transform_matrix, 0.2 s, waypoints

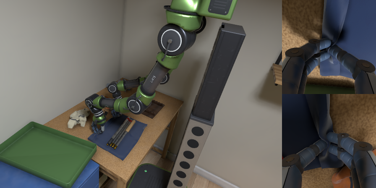R 460 -63 29, 17 -3 -98, 98 -13 17, 0, tips 0 -11 146, 12 5 147, -12 4 147. L 482 151 29, 17 -3 -98, -98 13 -17, 0, tips 0 9 146, 12 -6 147, -12 -4 147. Base. Camera -36 956 939, 25 -81 -52, -92 -37 13
right matrix: 0.132 0.976 0.172 0.460 0.991 -0.130 -0.026 -0.063 -0.003 0.173 -0.985 0.029; gripper: 0.000; thumb: 0.000 -0.011 0.146; index: 0.012 0.005 0.147; middle: -0.012 0.004 0.147
left matrix: -0.134 -0.976 0.171 0.482 -0.991 0.131 -0.029 0.151 0.006 -0.173 -0.985 0.029; gripper: 0.000; thumb: 0.000 0.009 0.146; index: 0.012 -0.006 0.147; middle: -0.012 -0.004 0.147
base: 0.000 0.000 0.000

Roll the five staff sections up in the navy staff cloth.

right matrix: 0.132 0.976 0.175 0.464 0.991 -0.129 -0.028 -0.064 -0.005 0.177 -0.984 0.045; thumb: 0.000 0.014 0.132; index: 0.012 -0.013 0.137; middle: -0.012 -0.016 0.137
left matrix: -0.134 -0.975 0.175 0.485 -0.991 0.132 -0.027 0.150 0.003 -0.177 -0.984 0.044; thumb: 0.000 -0.018 0.131; index: 0.012 0.015 0.136; middle: -0.012 0.016 0.136
